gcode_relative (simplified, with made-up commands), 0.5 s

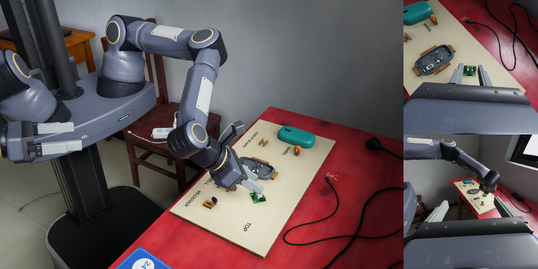R 396 -196 245, 35 91 -21, 93 -31 19, 110. L 657 107 63, 39 59 -71, 84 -55 0, 34. Camera 1050 -440 661, -60 57 -56, 71 70 -5

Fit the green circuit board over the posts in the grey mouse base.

T2 G91 G1 X5.2 Y7.2 Z-22.8
